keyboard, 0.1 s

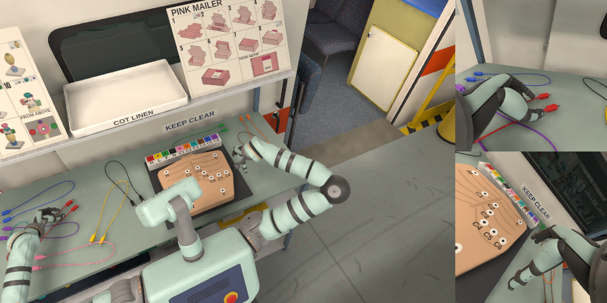R 34 964 757, 0 100 0, -44 0 90, 81, tips 13 -10 103, 18 89 104, 3 90 105. L -685 1050 577, 47 64 60, 79 0 -61, 15, tips 12 -20 104, 13 -59 105, 5 -37 63. Base. Camera 1096, -1 76 65, 100 2 0

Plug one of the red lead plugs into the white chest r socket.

L> d2 f3 w3 x1
